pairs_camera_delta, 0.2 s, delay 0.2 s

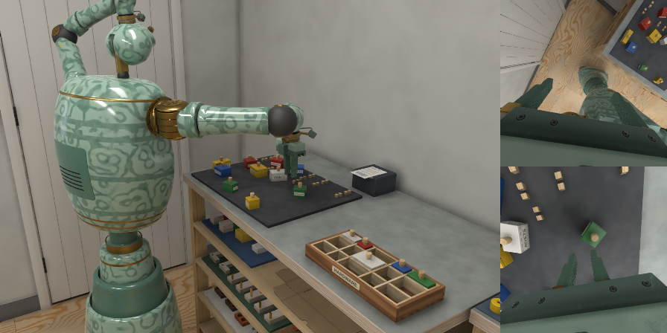R 146 22 1622, 3 94 34, 55 27 -79, 26. L -449 -424 1734, 7 91 41, 77 21 -60, 110. Base. Camera 680, -1 -94 -34

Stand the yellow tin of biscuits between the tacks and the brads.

R: position x=-72 y=-33 z=+90 rotation rx=+0.7 ry=-0.8 rz=+0.0 | L: position x=+0 y=+0 z=+0 rotation rx=-0.1 ry=+0.0 rz=+0.0 | base forward=+0 left=+0 turn_left=+0.0
